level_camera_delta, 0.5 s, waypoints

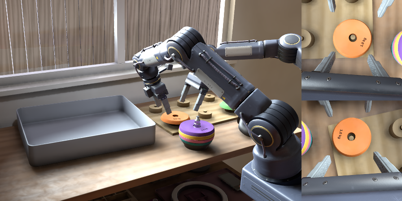R 170 536 1452, -34 93 -16, -41 1 91, 104. L 61 536 1404, 35 92 17, 43 0 -90, 78. Base. Camera 629, 1 34 94, 100 -2 0

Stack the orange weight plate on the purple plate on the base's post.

R498500500500500500500 L498500499500501501526 B500500500
